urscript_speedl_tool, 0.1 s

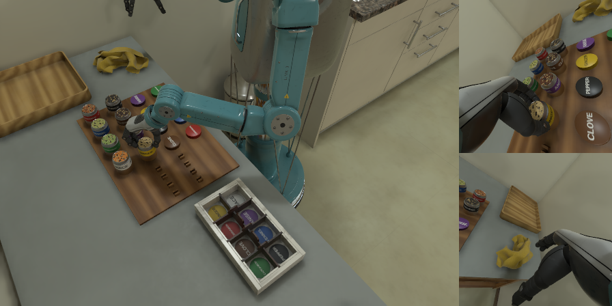R -297 632 1139, 0 100 0, -99 0 -12, 96, tips 15 -12 123, 21 106 124, 4 106 125. L -248 767 639, 0 100 0, 99 0 -16, 44, tips 15 -17 124, 21 -76 125, 4 -76 125. Base. Camera 841, 0 79 62, 100 0 0

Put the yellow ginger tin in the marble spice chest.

speedl(in_tool([0.000, 0.000, 0.000, 0.00, 0.00, 0.00]), a=5) # right
rq_move(0) # right
set_thumb([0.000, 0.000, 0.000]) # right
set_index([0.000, 0.000, 0.000]) # right
set_middle([0.000, 0.000, 0.000]) # right
speedl(in_tool([-0.082, 0.117, -0.142, 0.00, 0.00, 0.00]), a=5) # left
rq_move(178) # left
set_thumb([0.000, 0.000, 0.000]) # left
set_index([0.000, 0.000, 0.000]) # left
set_middle([0.000, 0.000, 0.000]) # left
set_base([0.000, 0.000, 0.00])
